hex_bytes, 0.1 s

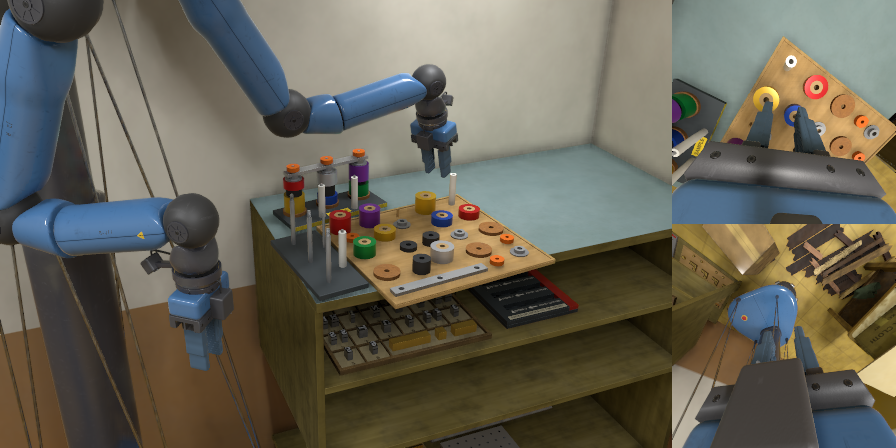R -203 684 915, 0 100 0, -35 0 -94, 30. L 227 681 1608, 16 97 18, 76 0 -65, 32. Base. Camera 808, -1 46 89, 100 1 0

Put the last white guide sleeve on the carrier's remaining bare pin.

800800800800800800ADE8BE80D85D7FC8067EBA8F800800800
